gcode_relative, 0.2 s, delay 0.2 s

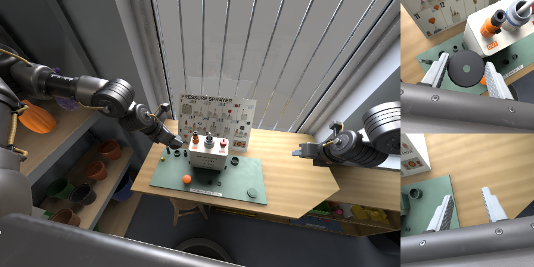R 507 -321 233, 51 1 -86, 1 -100 0, 48. L 499 191 230, 42 -34 -84, -63 -78 0, 59. Base. Camera 129 14 686, 67 12 -73, 18 -98 0

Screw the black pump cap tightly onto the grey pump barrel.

T2 G91 G1 X11.0 Y-34.3 Z20.7 A-0.1 B0.0 C-2.4 S48.9
